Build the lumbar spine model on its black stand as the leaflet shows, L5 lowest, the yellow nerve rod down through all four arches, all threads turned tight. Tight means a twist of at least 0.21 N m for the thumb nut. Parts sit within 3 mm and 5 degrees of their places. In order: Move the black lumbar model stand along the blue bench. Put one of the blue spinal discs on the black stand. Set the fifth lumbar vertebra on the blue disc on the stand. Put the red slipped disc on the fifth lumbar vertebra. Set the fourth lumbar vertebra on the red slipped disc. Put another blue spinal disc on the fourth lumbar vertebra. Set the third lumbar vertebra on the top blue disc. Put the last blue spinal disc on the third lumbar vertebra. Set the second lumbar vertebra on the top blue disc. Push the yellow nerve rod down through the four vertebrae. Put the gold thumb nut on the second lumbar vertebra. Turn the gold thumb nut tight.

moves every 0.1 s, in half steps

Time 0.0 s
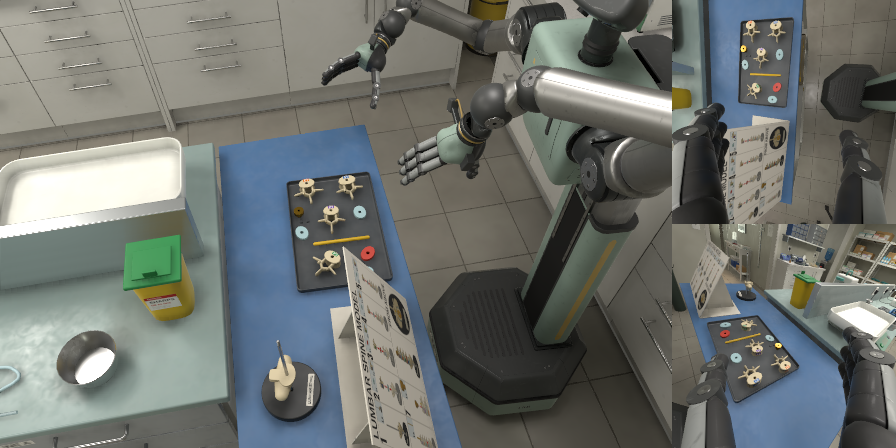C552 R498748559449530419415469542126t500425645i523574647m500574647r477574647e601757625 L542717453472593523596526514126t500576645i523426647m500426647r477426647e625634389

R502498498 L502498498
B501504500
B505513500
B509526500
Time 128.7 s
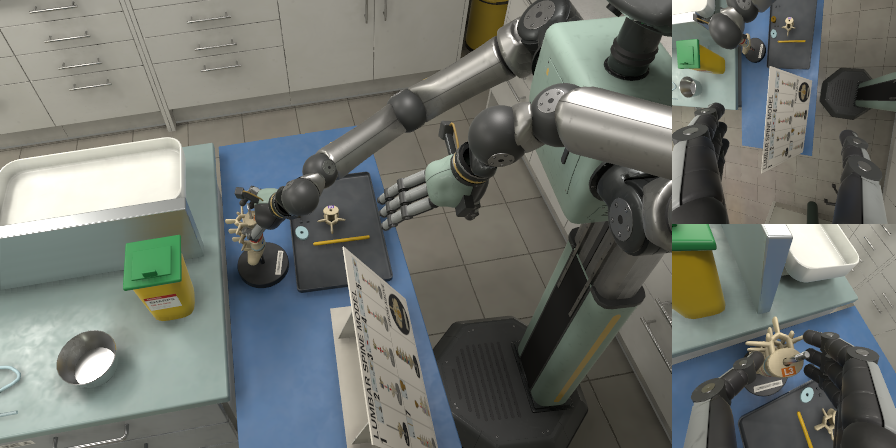C552 R437760461440572536518469593045t500468645i523530646m500531646r477531647e532723507 L529681398472593523596526514126t500576645i523426647m500426647r477426647e612598334

R536466488
R551458482500498502500
R556468489498492502500
R556488505495486503500t500502500i500498500m500499500r500498500
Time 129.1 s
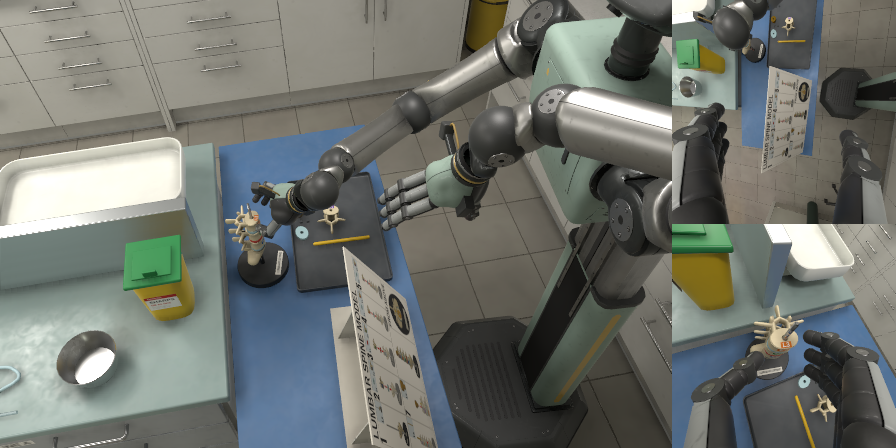C552 R447753458438571532515471594045t500468645i523530646m500531646r477530647e535727510 L529681398472593523596526514126t500576645i523426647m500426647r477426647e612598334

R544516527493478505500t500505500i500496500m500496500r500495500
R536538542489470506500
R529550549487466506500t500503499i500499500m500499500r500498499
R528556551487462504500t500506499i500497500m500498500r500497499e583532590
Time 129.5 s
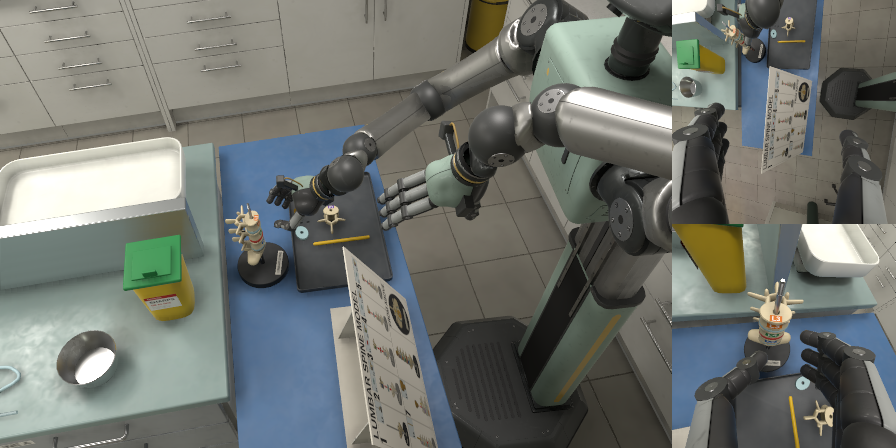C552 R454762466429570511493478597038t500472645i523527646m500528646r477526646e547733528 L529681398472593523596526514126t500576645i523426647m500426647r477426647e612598334

R527560549487464504500t500501500i500499500r500499500e587528579
R527570545485464504500r500500501e579512573
R526576543486466502500r500501500e564496571
R524580540486466500500
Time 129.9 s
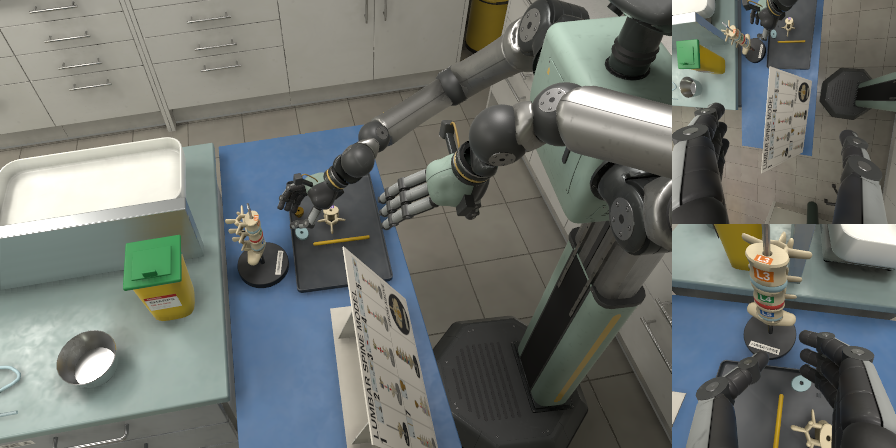C552 R460777475429568485468487594035t500473645i523526646m500526646r477526647e564736544 L529681398472593523596526514126t500576645i523426647m500426647r477426647e612598334

R519578535488472500500
R515576531490478500500
R511568520494484501500
R508560511496490499500e506500501
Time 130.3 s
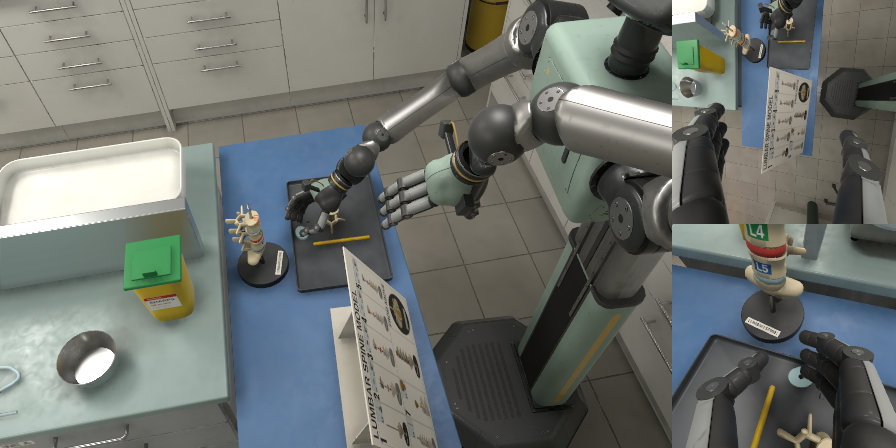C552 R462793480432567470454493588035t500473645i523526646m500526646r477526646e571735551 L529681399472593523596526514126t500576645i523426647m500426647r477426647e612598334

R505542505498494500500e498500498
R503528505
R504514503
hold
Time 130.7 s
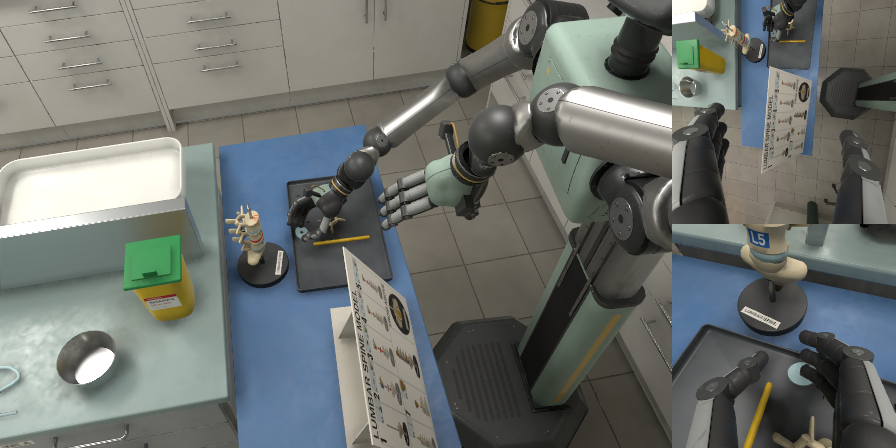C552 R462799481433567468452493588035t500473645i523526646m500526646r477526646e571735551 L529681398472593523596526514126t500576645i523426647m500426647r477426647e612598334

hold
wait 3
R502498498
R503498496
hold
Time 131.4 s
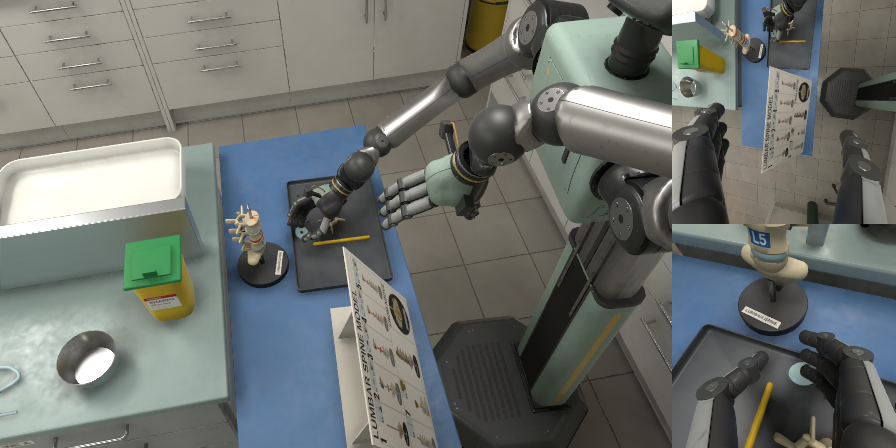C552 R463799480433567468452493588035t500473645i523526646m500526646r477526646e572736551 L529681398472593523596526514126t500576645i523426647m500426647r477426647e612598334

hold
hold
R499508504
R499518508
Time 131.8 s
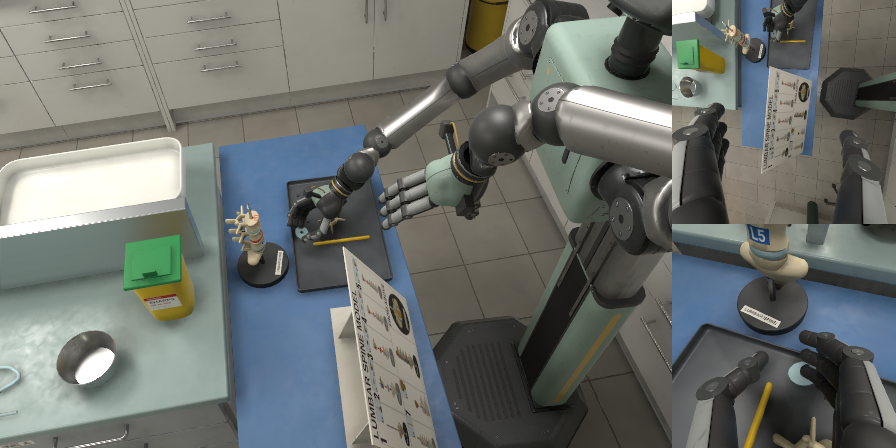C552 R462800481433567469452493588035t500473645i523526646m500526646r477526646e571736550 L529681398472593523596526514126t500576645i523426647m500426647r477426647e612598334

R501526506
R501528504
R502520500
R503510496
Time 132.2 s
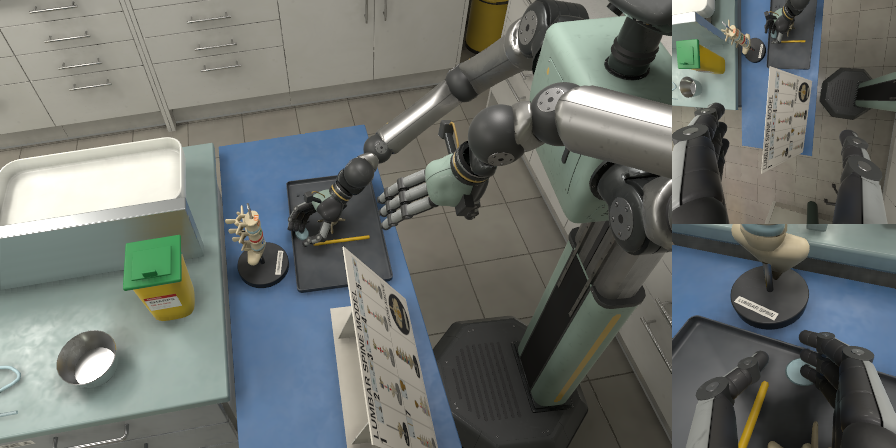C552 R462805481433567468452493588035t500473645i523526646m500526646r477526646e572737548 L529681398472593523596526514126t500576645i523426647m500426647r477426647e612598334

R506504487
R507502479
R511502469
R512500465
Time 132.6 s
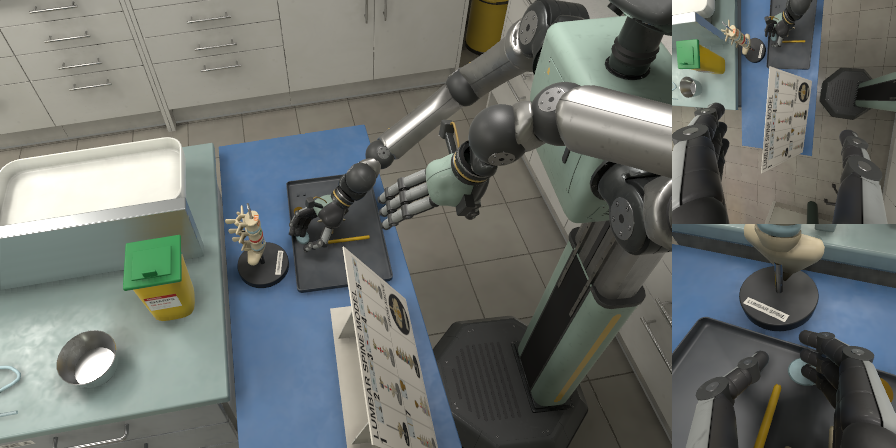C552 R463805476432567469452493588035t500473645i523526646m500526646r477527646e572739546 L529681398472593523596526514126t500576645i523426647m500426647r477426647e612598334

R511496471r500498501
R507492479
R504482490
R502476498e493492509
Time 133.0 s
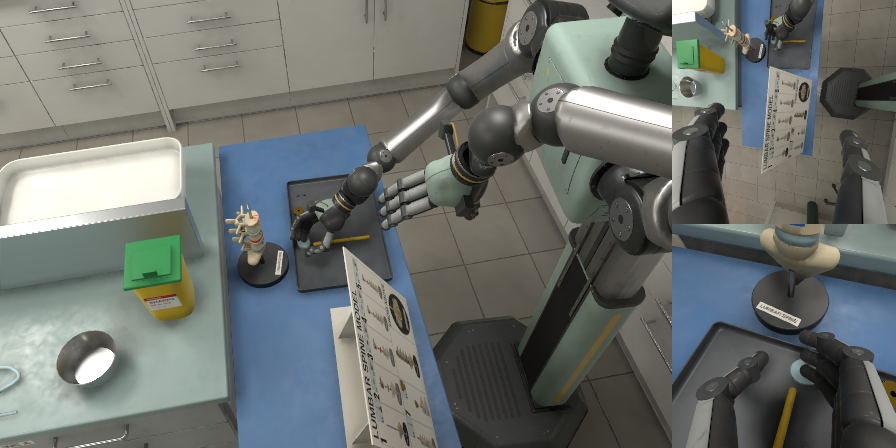C552 R464803473433567469453493588035t500473645i523526646m500526646r477526647e572740545 L529681398472593523596526514126t500576645i523426647m500426647r477426647e612598334

R502482500r500500499
hold
R502498500
Rr500501500
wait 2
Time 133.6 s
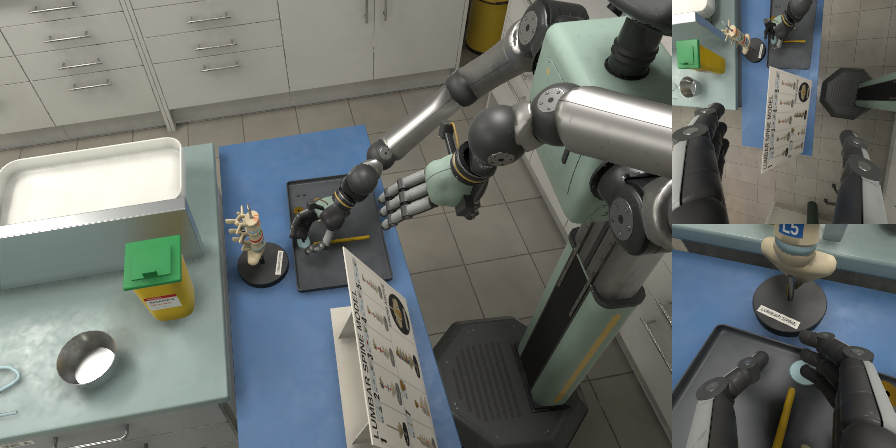C552 R464802473433567469452493588035t500473645i523526646m500526646r477526646e571739546 L529681398472593523596526514126t500576645i523426647m500426647r477426647e612598334

R501494504501496504500t500496500i500504500m500503500r500504500
R501492508504492511500t500493500i500507500m500506500r500507500
R501490516507488519500
R503490521508486524500
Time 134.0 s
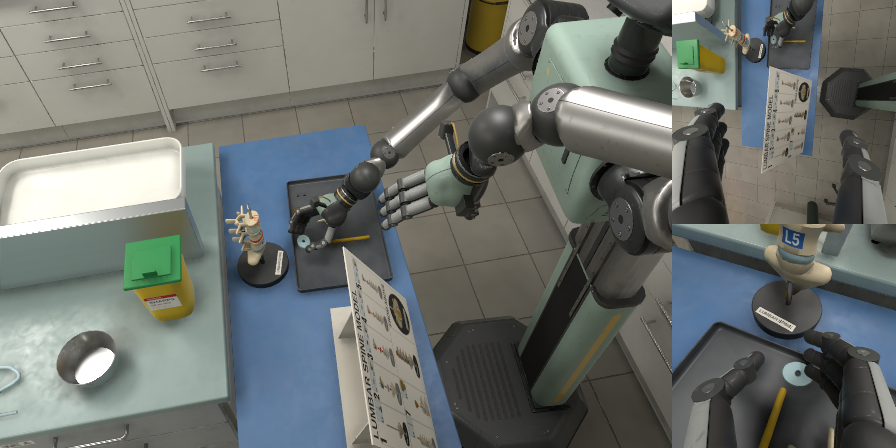C552 R464800475428561467448485584046t500468645i523532646m500531646r477532646e573738548 L529681398472593523596526514126t500576645i523426647m500426647r477426647e612598334

R501494520510484528500
R501498520512484528500
R501502516509488522500t500499500
R500502510506494515500
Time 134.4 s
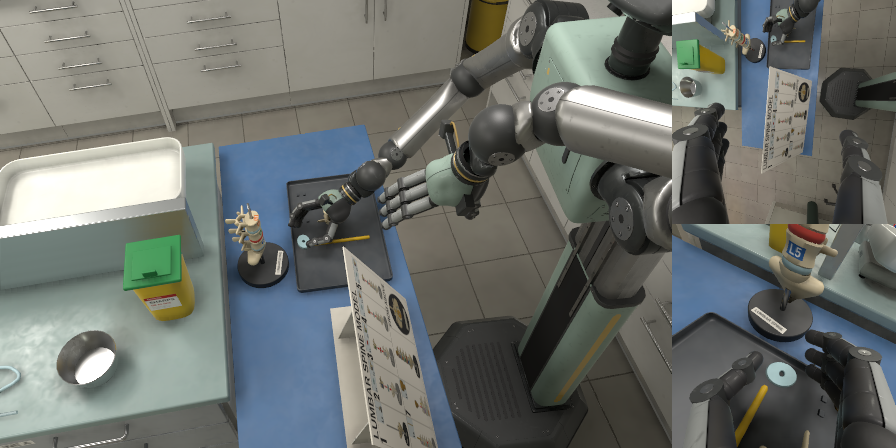C552 R464800479422551463444469577048t500466645i523533646m500532646r477533646e575736552 L529681398472593523596526514126t500576645i523426647m500426647r477426647e612598334

R501502504
hold
R502498500
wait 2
R502504500500502500500
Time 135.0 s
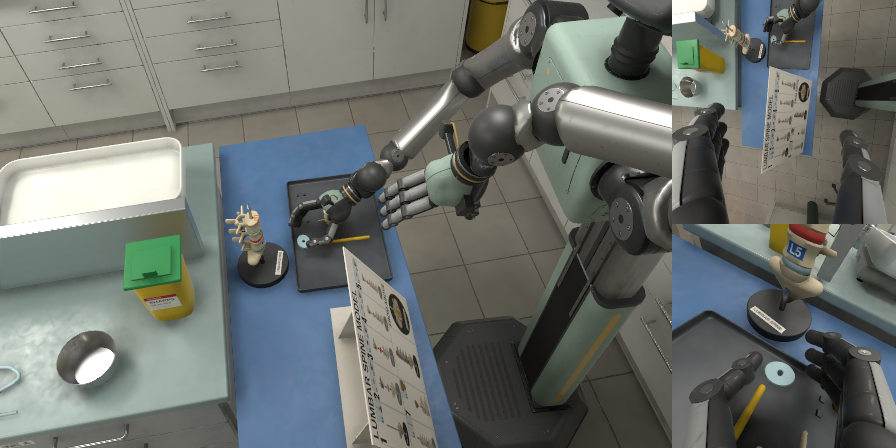C552 R464800479421549463444468576048t500466645i523533646m500532646r477533646e576737552 L529681398472593523596526514126t500576645i523426647m500426647r477426647e612598334

R502512500500506500500
R500522502500508500500
R500530502500510500500
R502528502500508502500
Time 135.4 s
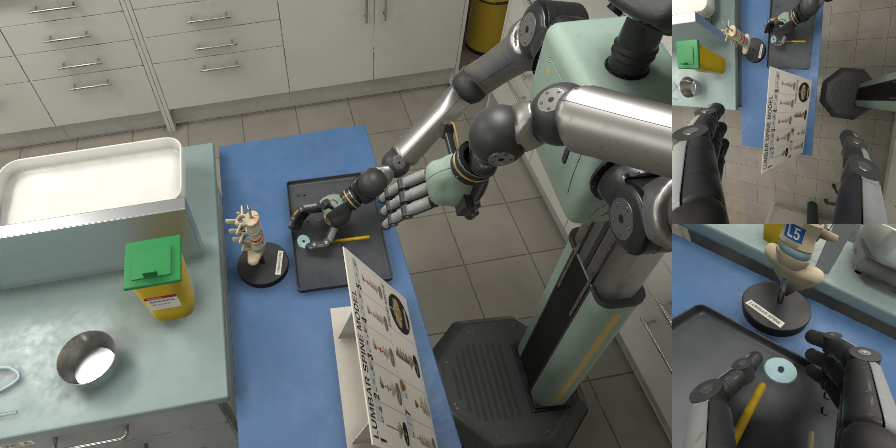C552 R463805480419550468448468580048t500466645i523533646m500532646r477533646e577739548 L529681398472593523596526514126t500576645i523426647m500426647r477426647e612598334

R502524500
R502516500502502500500
R502508500
R502508502
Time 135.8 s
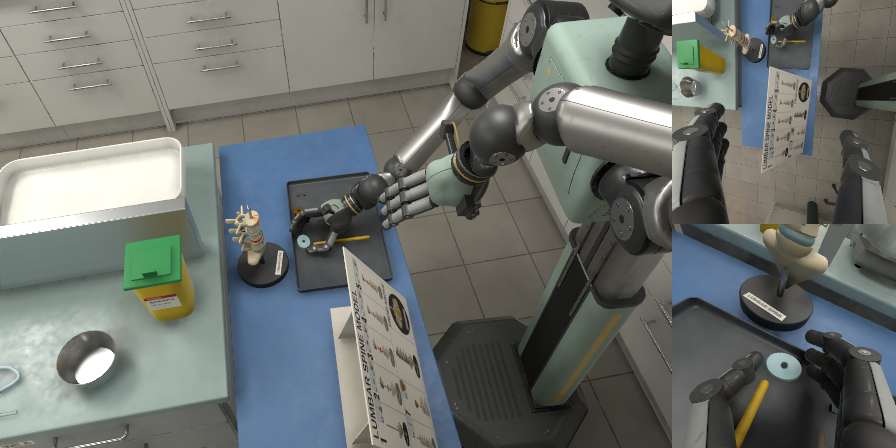C552 R463808480418549469450468581047t500467645i523533646m500532646r477533646e577741545 L529681398472593523596526514126t500576645i523426647m500426647r477426647e612598334

hold
Rt500503500i500497500m500497500r500497500
Rt500504500i500493500m500496500r500493500
Ri500495500m500496500r500494500
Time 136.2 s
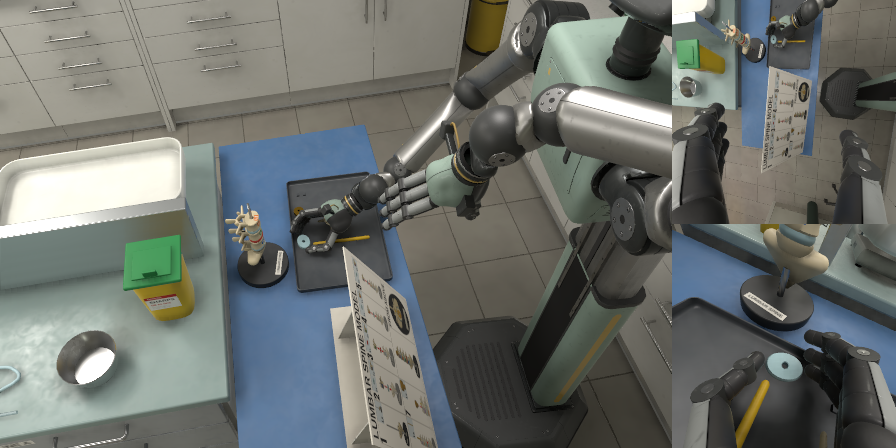C552 R463808480419549469450468581043t500469644i523530647m500530646r477530646e577741545 L529681398472593523596526514126t500576645i523426647m500426647r477426647e611598334

Rt500504500i500495500m500496500r500495500
Rt500499500i500495500m500496500r500501500
Rm500496500r500501500
Rt500499500i500501500m500501500r500499500
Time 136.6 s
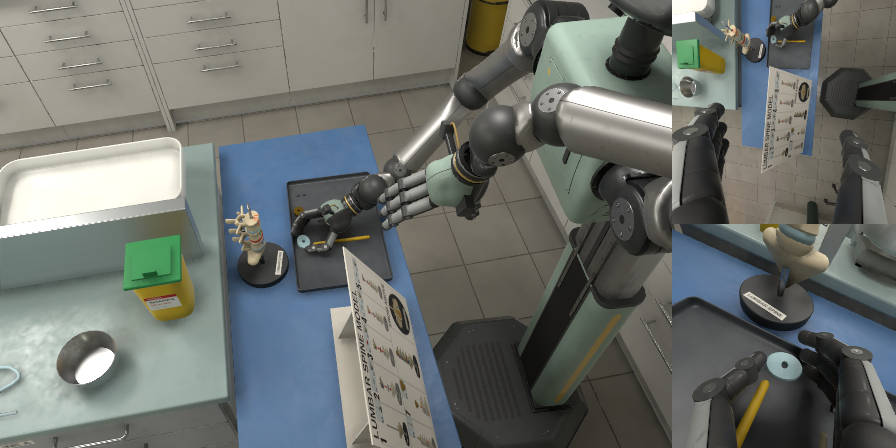C552 R463808480418549469450468581037t500471644i523524646m500526646r477529647e577741545 L529681398472593523596526514126t500576645i523426647m500426647r477426647e611598334

Rt500501500i500501500m500501500
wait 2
R502502502
R502496502
R502480502e496490514
R502460502e497484522
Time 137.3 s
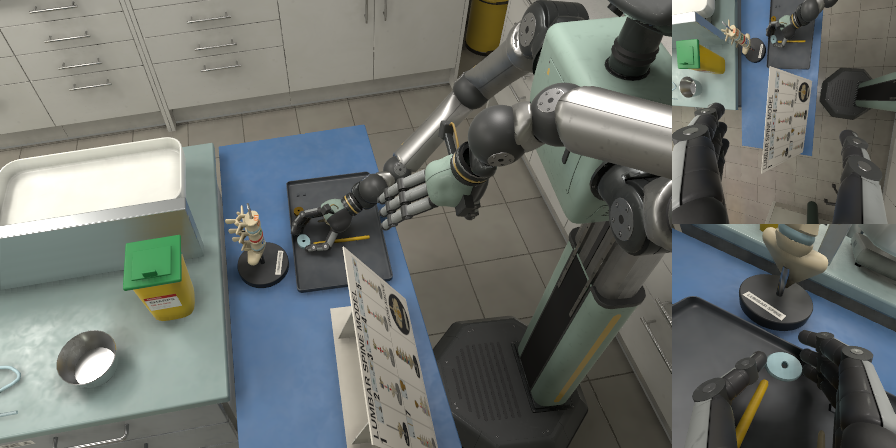C552 R463807480419550469450468580038t500471644i523525647m500526646r477529647e577741546 L529681398472593523596526514126t500576645i523426647m500426647r477426647e612598334

R498438500500502500500e497484522
R495424495500506500500e497484520
R489412490500508500500e490486515
R484408487500510500500e485488508
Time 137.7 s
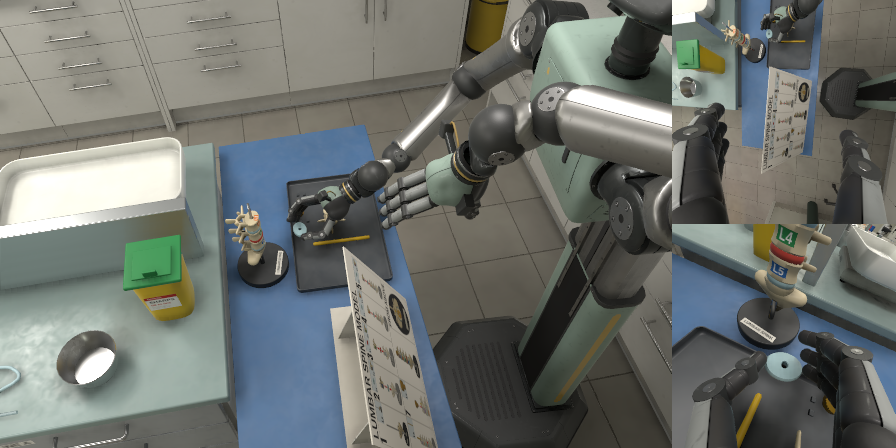C552 R462791479418549472453468582038t500471644i523525647m500526646r477529647e576737551 L529681398472593523596526514126t500576645i523426647m500426647r477426647e612598334

R480406487500510500500
R476400486500512502500
R478404486500512500500
R478402484500514500500e466498484
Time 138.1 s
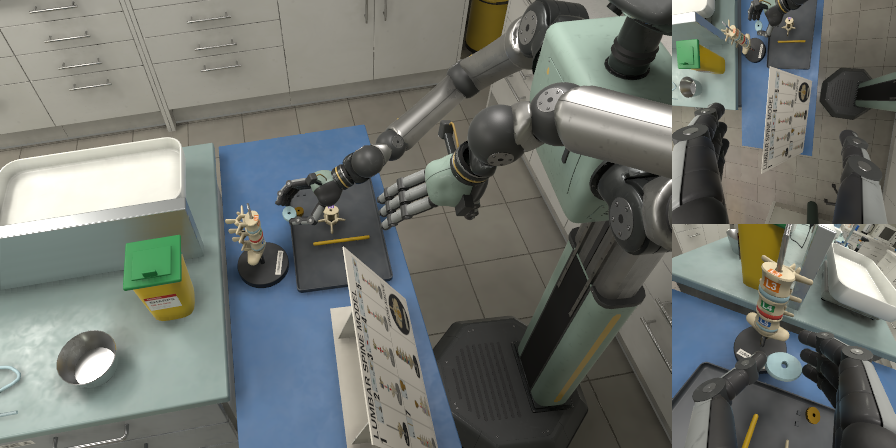C552 R457771476416549480460468586038t500471644i523525647m500526646r477528647e572736550 L529681398472593523596526514126t500576645i523426647m500426647r477426647e612598334

R476402484500514500500e459498479
R477406482500514500500e458500471
R473406481500514500500e453500462
R467412479502516500500
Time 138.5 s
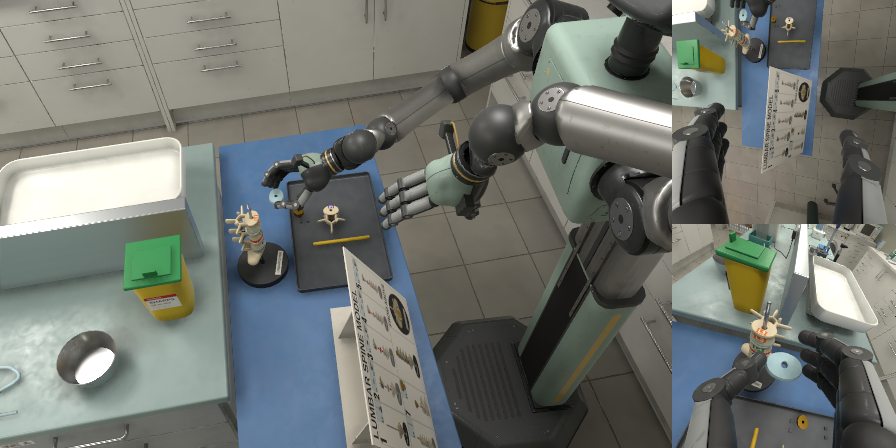C552 R451750473414550489470468590038t500471644i523525647m500526646r477528647e563735545 L529681398472593523596526514126t500576645i523426647m500426647r477426647e612598334

R458434473502516500500
R447456465500514500500
R435478461500514502500
R433494461500514502500
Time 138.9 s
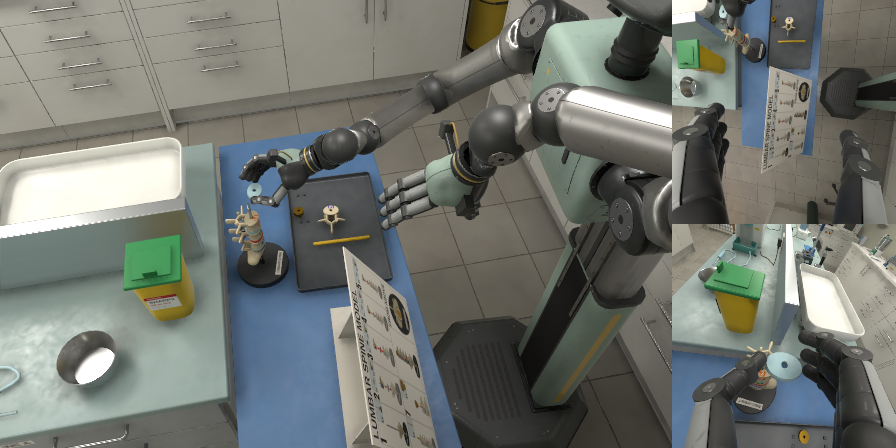C552 R439740466413550498480468593038t500471644i523525647m500526646r477528647e548733533 L529681398472593523596526514126t500576645i523426647m500426647r477426647e612598334

R448500469500510500500
R469500479500506500500
R487498490
hold
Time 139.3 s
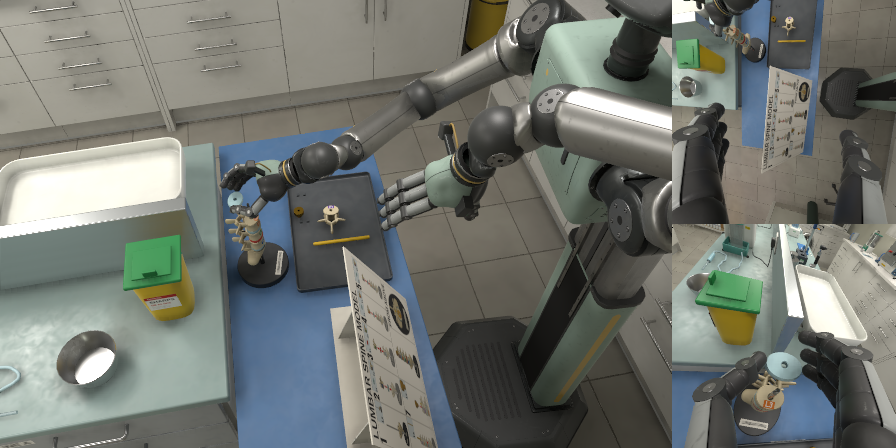C552 R430741461413550503485468593038t500471644i523525647m500526646r477528647e541729525 L529681398472593523596526514126t500576645i523426647m500426647r477426647e612598334

hold
hold
hold
hold
